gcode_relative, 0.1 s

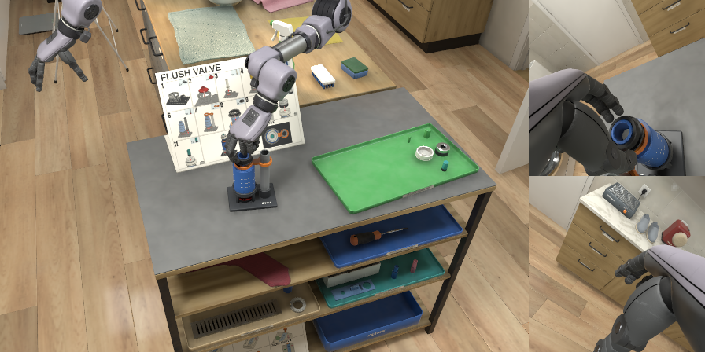R 704 -141 1159, 0 0 -100, 87 -50 0, 96, tips 15 -12 123, 26 105 124, 5 106 125, -16 106 122, -40 102 103. L 481 317 1026, -1 0 -100, -99 15 1, 48, tips 15 -15 124, 23 -79 126, 5 -78 125, -11 -41 62, -27 -38 57. Base. Camera 1226 1050 1916, -55 -48 -68, -66 75 0

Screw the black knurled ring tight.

T2 G91 G1 X0.0 Y0.0 Z0.0 A0.0 B0.0 C12.1 S48.2
T2 M100 (little) 0.3 -0.2 1.1
